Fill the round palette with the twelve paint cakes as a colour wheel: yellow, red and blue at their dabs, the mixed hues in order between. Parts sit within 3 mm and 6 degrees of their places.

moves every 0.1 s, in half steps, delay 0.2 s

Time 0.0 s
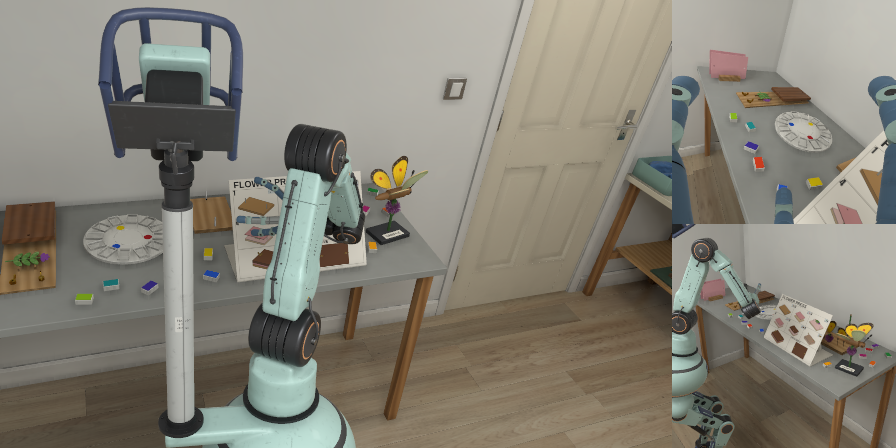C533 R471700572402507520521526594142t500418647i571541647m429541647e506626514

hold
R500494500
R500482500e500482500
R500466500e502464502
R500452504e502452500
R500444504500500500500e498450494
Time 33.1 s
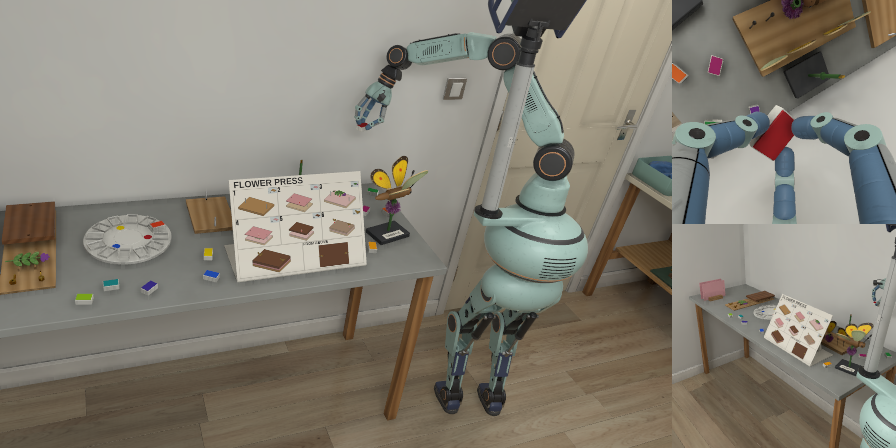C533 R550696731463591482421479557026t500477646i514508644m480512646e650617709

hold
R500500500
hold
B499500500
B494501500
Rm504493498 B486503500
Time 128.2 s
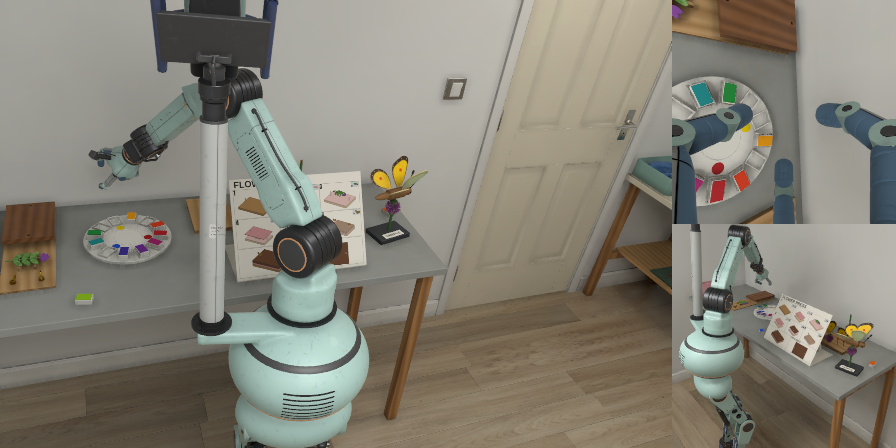C533 R365714629438569538515463592060t500462646i533519646m467519646e458620565

R616452551497454490500
R609466549495460488500
R591478543497466488500
R566490533499476490500
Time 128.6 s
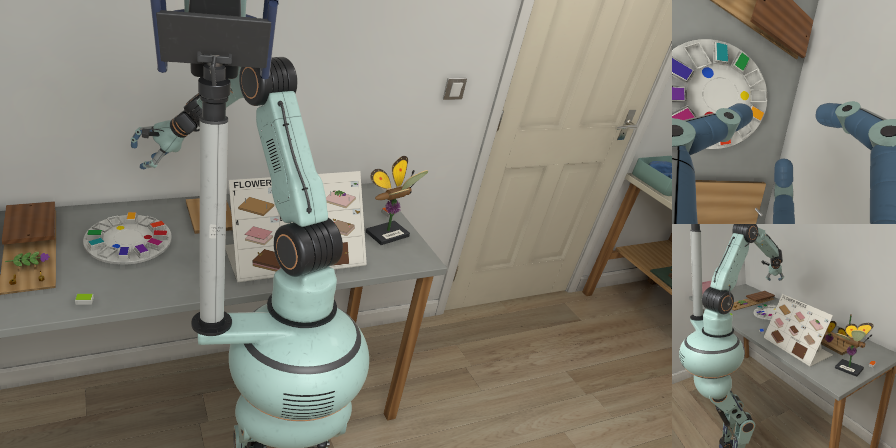C533 R390702638432572514481464591060t500462646i533519646m467519646e476612569

R540500521498486494500
R519502510
hold
hold
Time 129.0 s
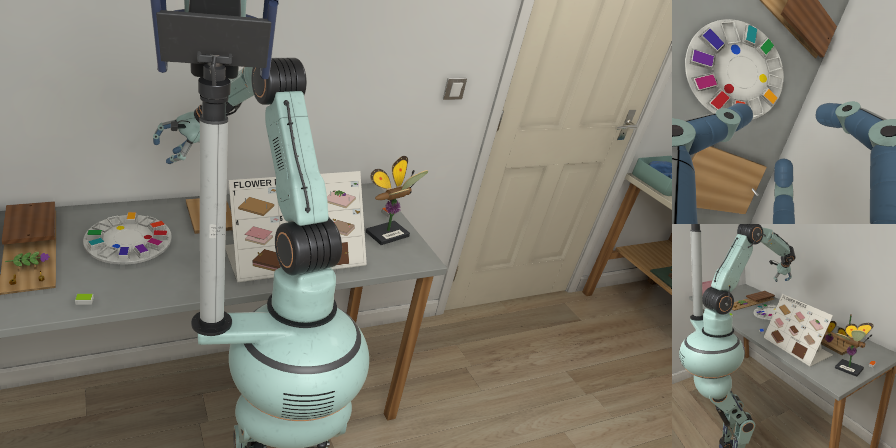C533 R403700643435576503465467588060t500462646i533519646m467519646e482613574

hold
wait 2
B500499500
B501497500
B501494500
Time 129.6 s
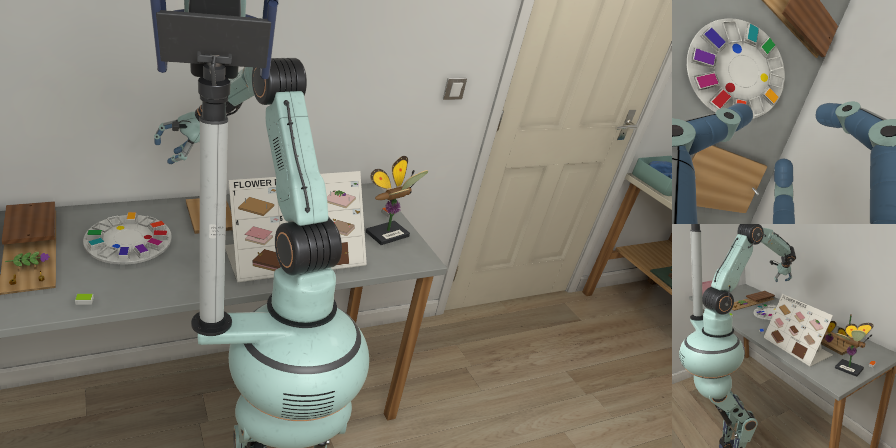C533 R403700643435576503465467588060t500462646i533519646m467519646e482613574

R502500502 B501492500
B502490500
B502488500
B503485500
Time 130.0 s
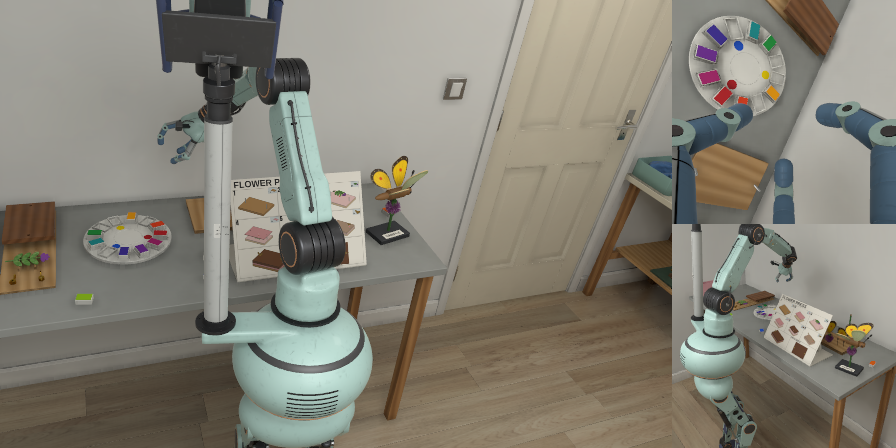C533 R405700644435576503465467588060t500462646i533519646m467519646e484613575

B503483500
B503482500
B504480500
B504477500
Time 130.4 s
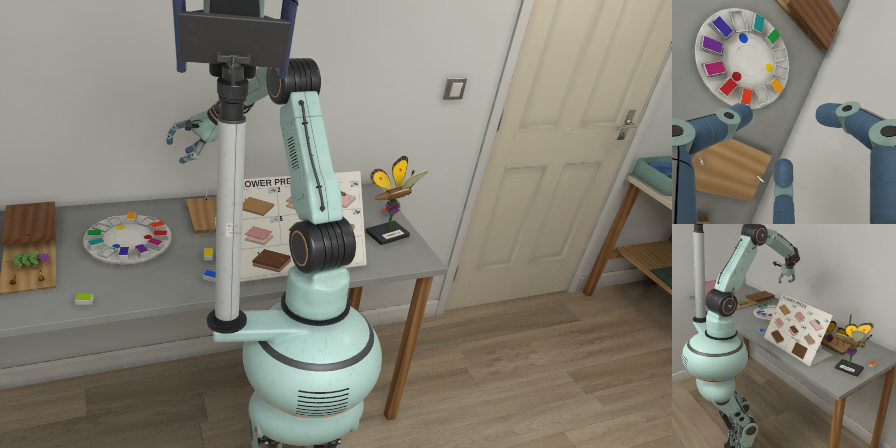C533 R412700647435576503465467588060t500462646i533519646m467519646e490613577

B504475500
B505473500
B505472500
B505471500
